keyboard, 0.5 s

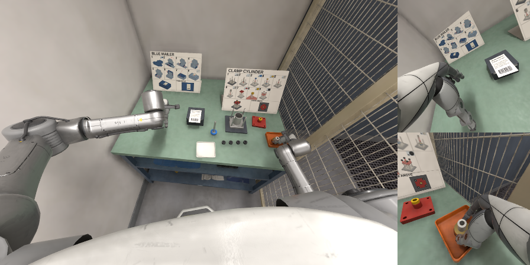R 505 726 459, -28 87 42, 86 3 52, 21, tips 14 24 134, 16 76 136, 7 47 73, -11 44 65. L -173 546 495, 0 100 0, 16 0 -99, 104, tips 9 10 133, 25 -112 135, 6 -113 135, -11 -113 131. Base. Camera 755, 0 81 58, 100 0 0

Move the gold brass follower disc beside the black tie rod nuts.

R> a2 r34 q1 x21 middle 0 1 -4 ring 0 1 -3
